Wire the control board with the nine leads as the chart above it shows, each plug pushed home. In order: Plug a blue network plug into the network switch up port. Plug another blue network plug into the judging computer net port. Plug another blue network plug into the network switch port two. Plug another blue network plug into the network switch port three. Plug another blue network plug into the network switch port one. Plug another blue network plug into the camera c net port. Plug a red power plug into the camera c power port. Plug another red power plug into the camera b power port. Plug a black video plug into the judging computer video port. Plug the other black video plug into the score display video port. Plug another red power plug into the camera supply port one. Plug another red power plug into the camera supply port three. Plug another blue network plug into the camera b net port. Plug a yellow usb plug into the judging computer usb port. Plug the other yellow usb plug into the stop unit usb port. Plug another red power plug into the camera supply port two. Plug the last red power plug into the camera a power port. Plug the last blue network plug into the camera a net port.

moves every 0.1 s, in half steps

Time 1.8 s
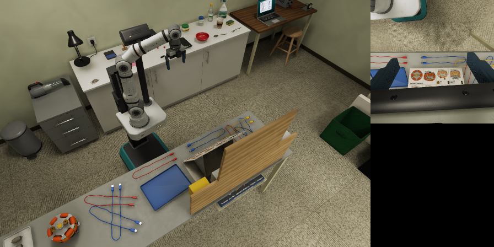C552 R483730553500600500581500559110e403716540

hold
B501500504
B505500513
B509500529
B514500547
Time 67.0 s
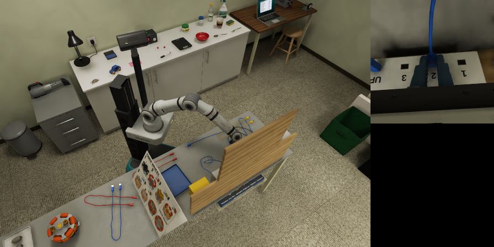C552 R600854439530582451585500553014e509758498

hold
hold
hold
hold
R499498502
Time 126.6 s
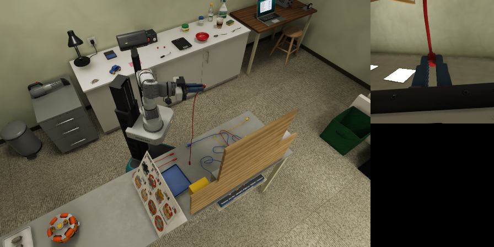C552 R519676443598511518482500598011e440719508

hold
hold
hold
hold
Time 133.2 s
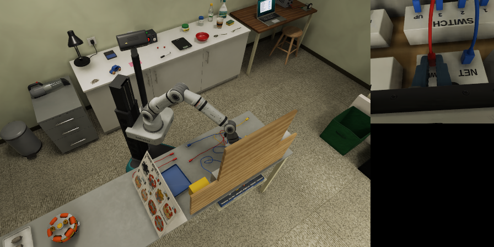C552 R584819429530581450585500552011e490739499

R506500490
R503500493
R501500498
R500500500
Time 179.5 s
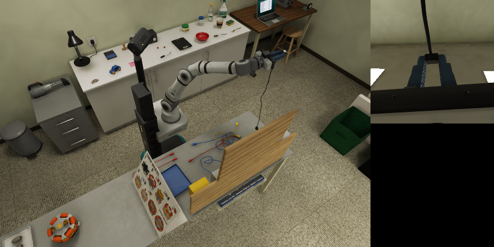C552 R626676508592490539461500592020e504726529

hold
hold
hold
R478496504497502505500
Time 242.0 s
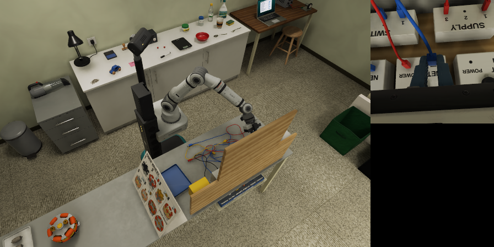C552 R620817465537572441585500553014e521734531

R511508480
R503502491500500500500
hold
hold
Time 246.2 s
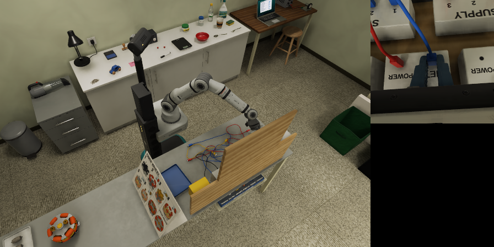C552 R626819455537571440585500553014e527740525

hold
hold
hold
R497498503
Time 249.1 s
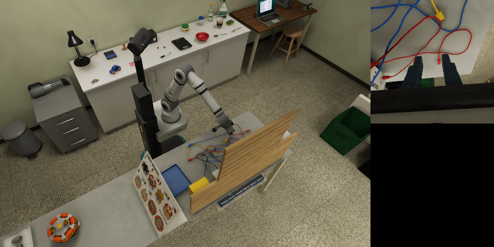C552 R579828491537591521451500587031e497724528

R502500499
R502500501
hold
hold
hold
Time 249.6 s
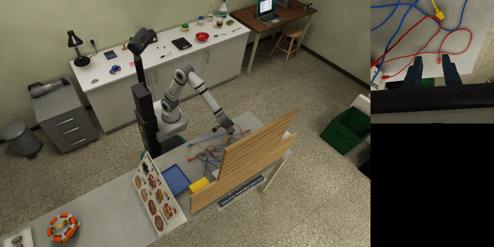C552 R579828491537591521451500587031e497724528

R499530502502486499500
R495564506505470496500
R492594509508458493500
R489598514508456491500
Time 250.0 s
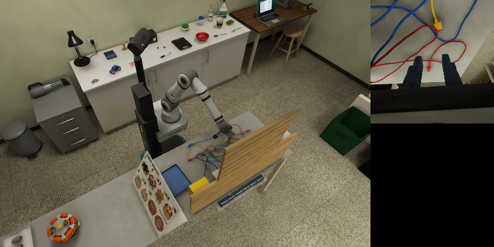C552 R578842493534589532433499575031e504728522

R487584514507462490500
R491562511505472490500
R493534506
R497512503501496498500
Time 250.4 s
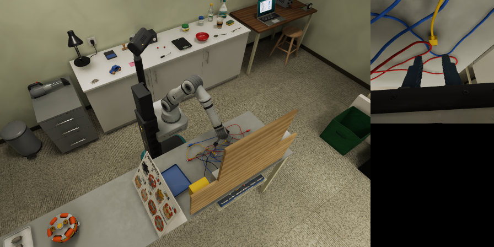C552 R577853495532586540422500563031e511734514

hold
hold
hold
hold
R494518500484496515500
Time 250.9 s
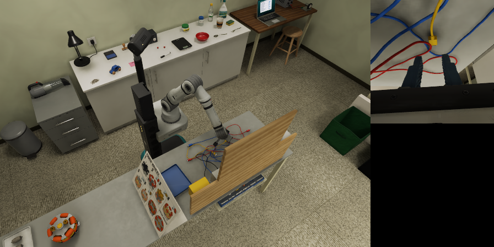C552 R577853495532586540422500563031e511734513

R487536498469494528500
R491546498466496527500
R496548495475498516500
R499544496488498508500
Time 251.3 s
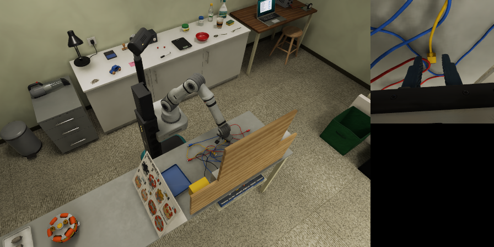C552 R575861494518596523420500560031e515735517

R499534498495500504500
R500518500
hold
hold
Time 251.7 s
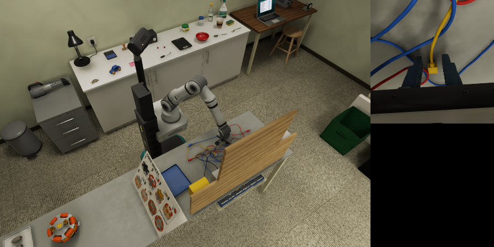C552 R575866494516596521420500560031e518737516

hold
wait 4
R504500505500500500495
R510502512
R513502515498498501500
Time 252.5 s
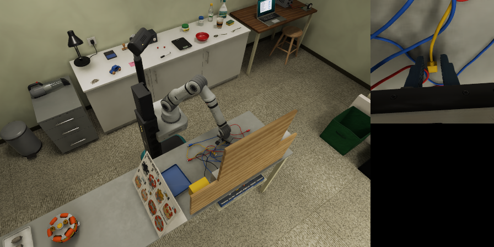C552 R576866495516596521420500560026e518737516

R515502514
R515502514498498501500
R513504515
R507502510499500502500
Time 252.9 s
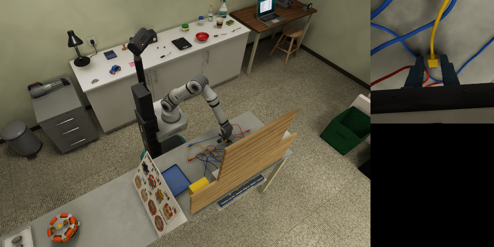C552 R579866498515597520420500559026e520738518

hold
R500500500500500500500
hold
hold
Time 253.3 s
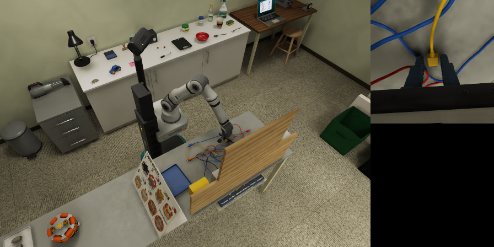C552 R579866498515597520420500560026e520738518

R500500500500500500474
hold
hold
hold
hold
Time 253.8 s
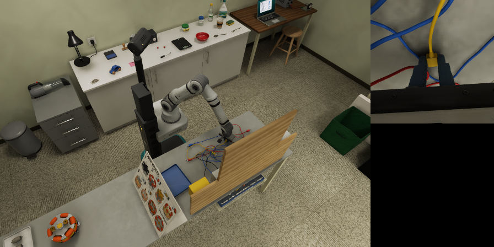C552 R579866498515597520420500560016e520738518

hold
hold
hold
R532490497497500482500
R567478488494500464500
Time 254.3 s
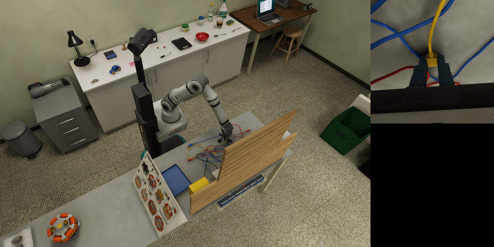C552 R579866498516597520420501560016e520738519

R591466469484502453500
R594460450477506449500
R581456435470512455500
R560456426466514464500
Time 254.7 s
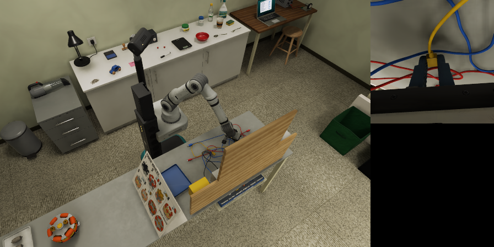C552 R599859490549587505428537559016e519737519

R539462428465516475500
R521470436470516484500
R499482448476514497500
R481492458483512505500
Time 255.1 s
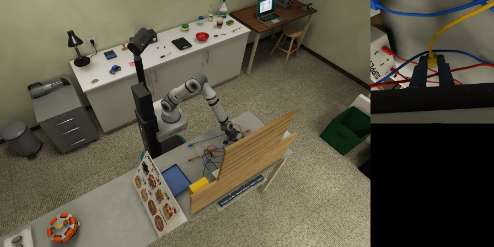C552 R604853478559580485439556557016e518736520

R473498464484512511500
R471500467487512512500
R475498466487514512500
R471500465487514514500
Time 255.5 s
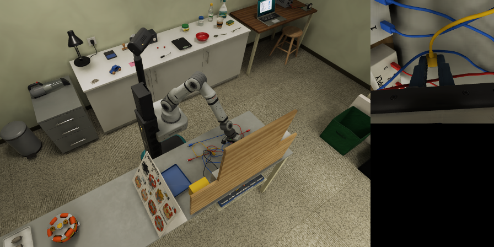C552 R598852470550581470440557556016e517735520

R460502472489512518500
R452506479492512523500
R447506482497512526500
R450512500504510526500
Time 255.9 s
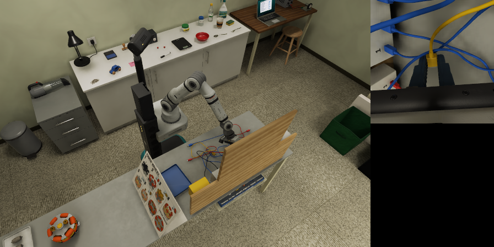C552 R589853465535585461437552558016e516734521

R452518520511504524500
R451520546524500524500
R446518564533498528500
R451504589545492524500
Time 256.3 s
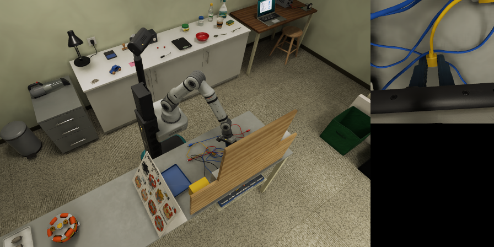C552 R578857472518595474431532565016e515733522

R462486613553486518500
R481452620556482506500
R494422614553480495500
R493394581539486491500
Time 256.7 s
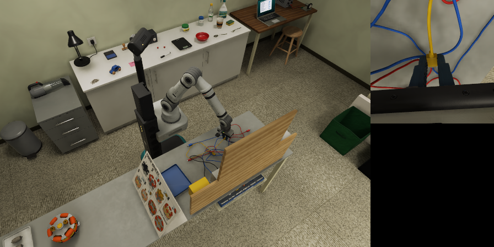C552 R574849495513599510422504562016e508728526

R481376541522498491500
R471368502514512492500
R469368478514524490500
R468372462514534485500
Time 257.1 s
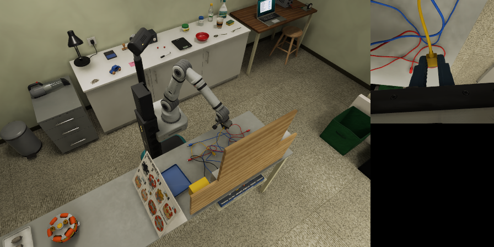C552 R569827500520596522424501565016e492721534

R469374451516540483500
R466378448517544478500
R467378445518544476500
R470376446517542472500
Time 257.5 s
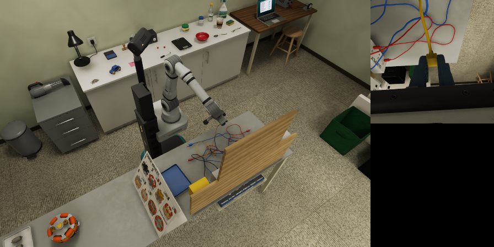C552 R562798489542588524449501586016e478718541

R474374447514538471500
R479372450514534471500
R484370453512530471500
R489366457510526470500
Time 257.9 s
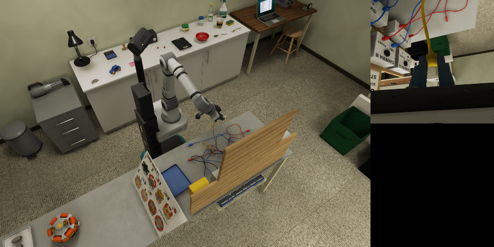C552 R557772478564574519472500596016e472717546

R493364460510522470500
R496362466508518471500
R497362470508514471500
R501360477506510471500
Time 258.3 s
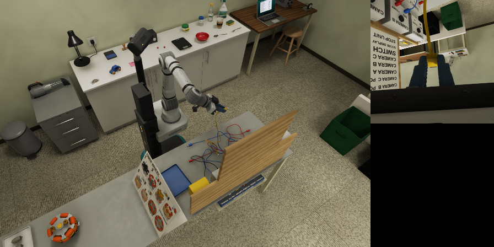C552 R556744471580558513485498599016e470716548

R503358482506508471500
R503358489505504474500
R501358496505500474500
R497358505503498474500
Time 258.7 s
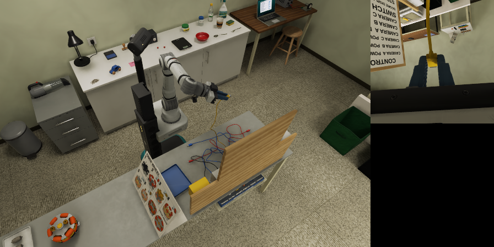C552 R556714469590542512488497599016e471717545

R495360512503496474500
R490366522503494474500
R486374529501492477500
R484396530501492481500
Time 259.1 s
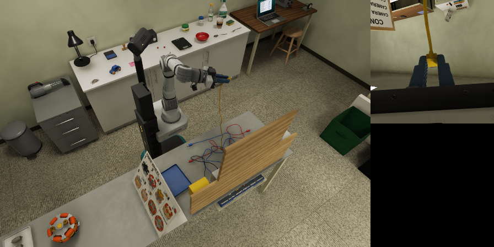C552 R553687473595527516484498599016e472717541

R485420527500492487500
R492454517500494492500
R498480507
hold
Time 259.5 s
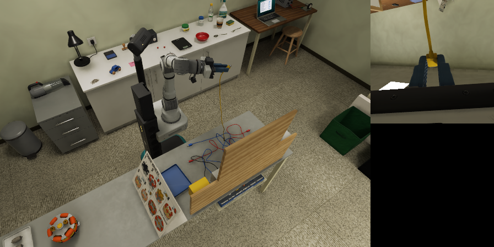C552 R551676477596521520480500598016e472717538

hold
hold
hold
hold
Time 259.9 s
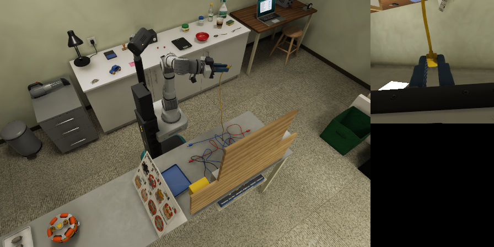C552 R551676477596521520480500598016e473717538

hold
hold
hold
hold
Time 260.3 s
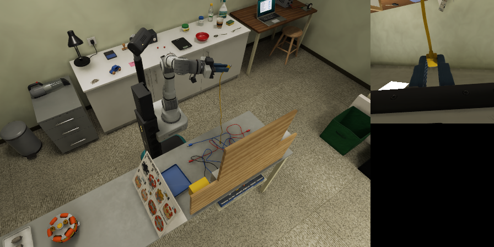C552 R551676477596521520480500598016e473717538

hold
hold
hold
hold
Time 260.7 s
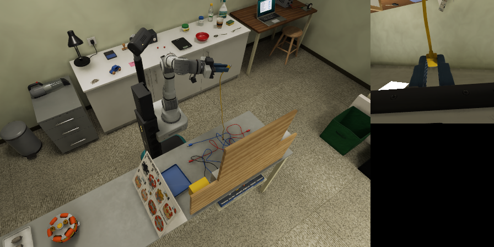C552 R551676477596521520480500598016e473717538

hold
hold
hold
hold
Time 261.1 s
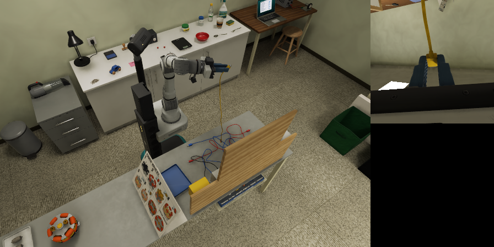C552 R551676477596521520480500598016e473717538

hold
hold
hold
hold
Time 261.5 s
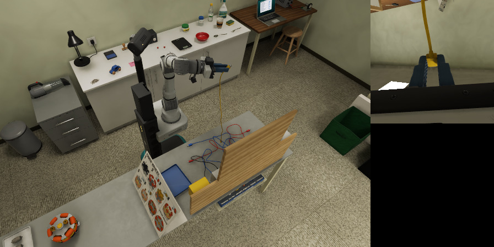C552 R551676477596521520480500598016e473717538

hold
hold
hold
hold
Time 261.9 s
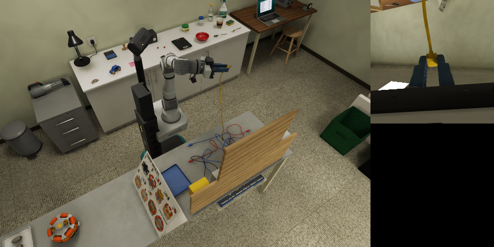C552 R551676477596521520480500598016e473717538

hold
hold
hold
hold
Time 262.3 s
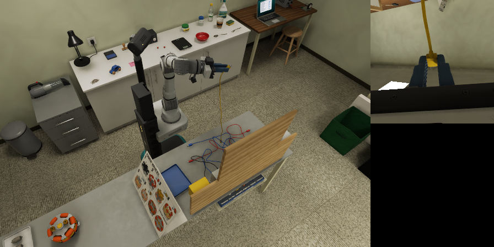C552 R551676477596521520480500598016e473717538

hold
hold
hold
hold
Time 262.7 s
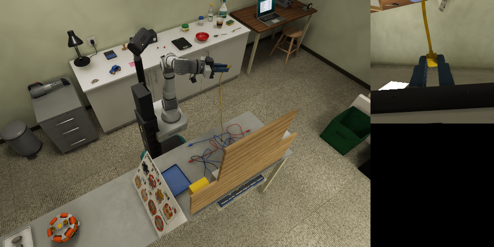C552 R551676477596521520480500598016e473717538

hold
hold
R496506499503510510500
R491514497507520517500
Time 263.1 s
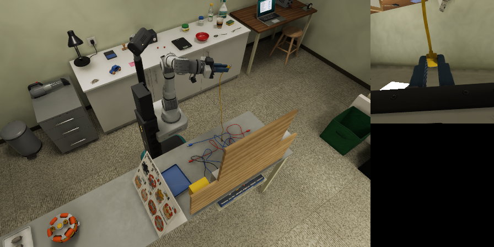C552 R551677477596523518482498598016e472717539

R480516495507528525500
R472518490508534529500
R464514484508538529500
R459508483510538526500
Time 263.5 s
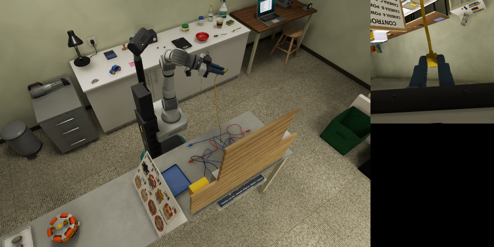C552 R547680475593537501502492600016e471717544

R455504476509538524500
R454506465509540522500
R450508456509546522500
R442510452509556524500
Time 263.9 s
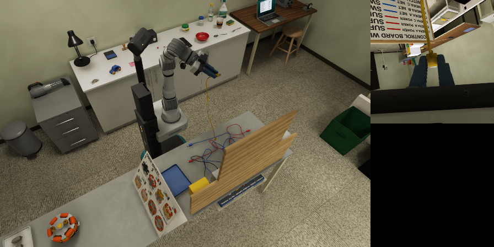C552 R536681468581554476536488593016e471717544

R430514439508572527500
R418518428505586526500
R411514418499594523500
R406506413494596521500
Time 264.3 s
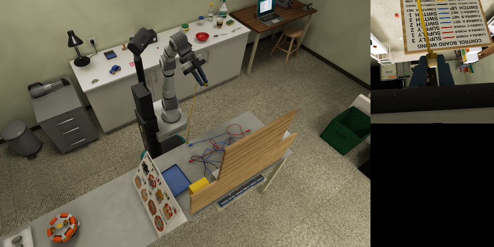C552 R520684455546567442581494558016e472717543

R408496408486596517500
R413486411479592513500
R424480426474578510500
R434480444471564507500
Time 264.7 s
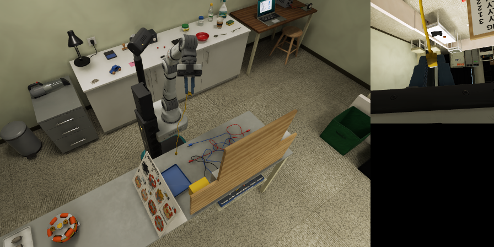C552 R502682437496560420600505500016e476718537

R441484455471550507500
R450488456473542506500
R458492450474538505500
R465494444474538505500
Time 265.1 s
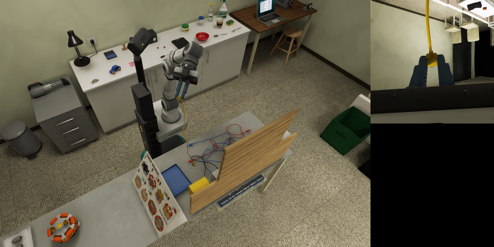C552 R491679428468543416594505467016e477718535

R472492441473536508500
R481490443471534508500
R490488451472530510500
R496488464476522509500
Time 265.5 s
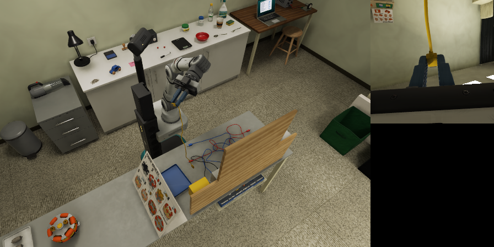C552 R487677417446525420583501444016e483721527

R499490482485512505500
hold
hold
hold
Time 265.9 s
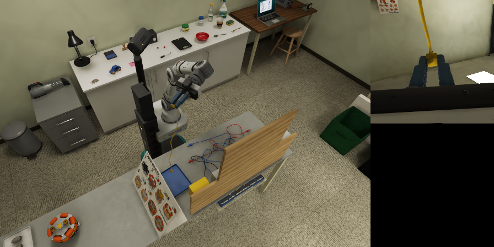C552 R486676414441519421580499440016e484722524

hold
hold
hold
hold
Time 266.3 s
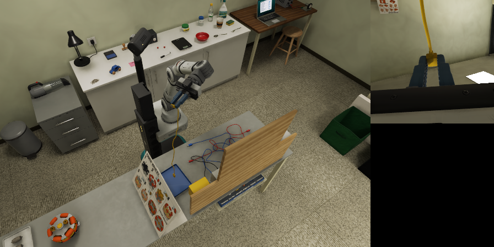C552 R486676414441519421580499440016e484722524

hold
hold
hold
hold
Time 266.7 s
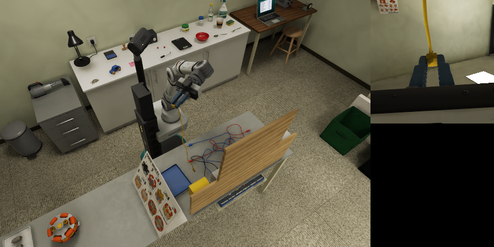C552 R486676414441519421580499440016e484722524

hold
hold
hold
hold
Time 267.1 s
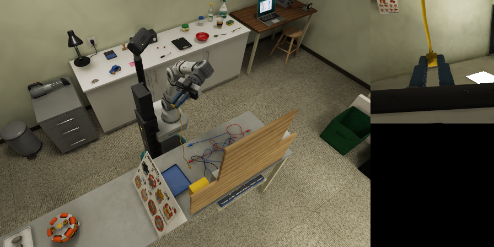C552 R486676414441519421580499440016e484722524

hold
hold
hold
hold
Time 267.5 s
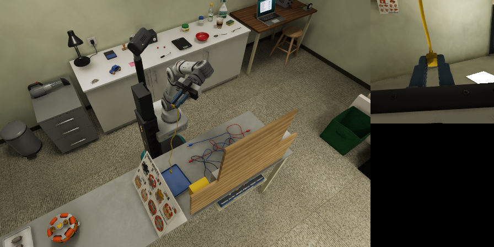C552 R486676414441519421580499440016e484722524

hold
hold
hold
hold
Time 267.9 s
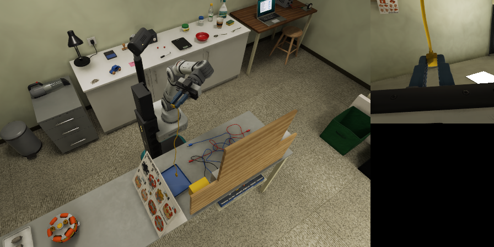C552 R486676414441519421580499440016e484722524

hold
hold
hold
hold
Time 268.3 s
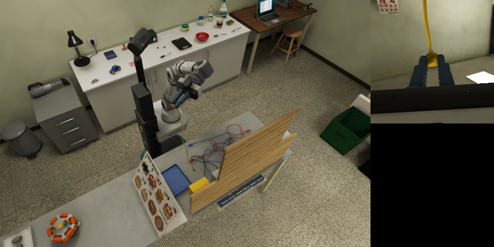C552 R486676414441519421580499440016e484722524

hold
hold
hold
hold
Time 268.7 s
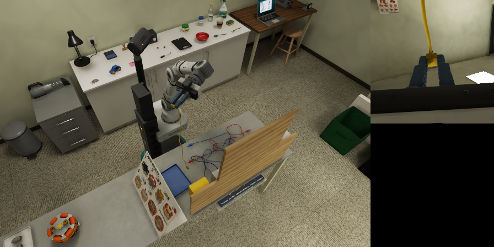C552 R486676414441519421580499440016e484722524

hold
hold
hold
hold
